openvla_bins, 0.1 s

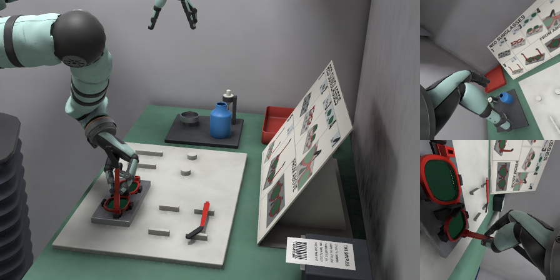R -184 97 1141, -11 92 -38, 98 5 -17, 0, tips 12 31 104, 14 47 105, 6 38 53. L -89 -272 1359, -3 91 42, -98 6 -19, 81, tips 13 10 103, 18 -89 104, 3 -90 105. Base. Camera 1472, 3 -91 -41

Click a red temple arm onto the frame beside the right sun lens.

128 129 128 128 128 128 1 128 128 128 128 128 128 128 128 128 128 128 128 128 128 128 255 128 128 128 128 128 128 128 128 128 128 128 128
